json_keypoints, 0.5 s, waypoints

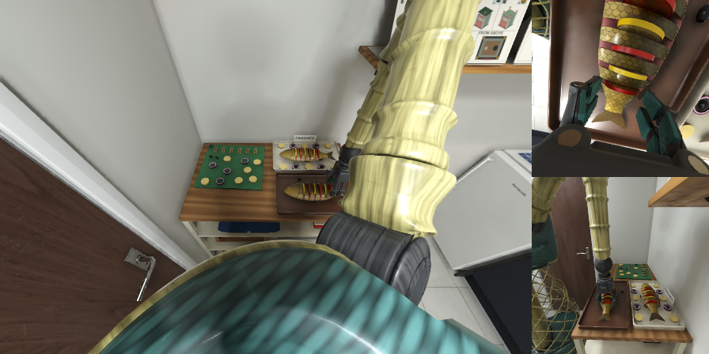R 301 -653 64, 1 0 -100, 75 -66 1, 68. Base. Head -40 50. Camera 109 -52 790, 49 -41 -77, -65 -76 0
{"arm": {"points": [299.2, -652.8, 183.6, 267.5, -623.9, 63.2, 333.8, -682.0, 64.0]}, "base": [0.0, 0.0, 0.000], "head": [-0.703, 0.881]}

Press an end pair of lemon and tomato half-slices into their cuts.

{"arm": {"points": [302.9, -647.1, 201.8, 283.1, -604.3, 83.0, 349.6, -662.1, 83.8]}}
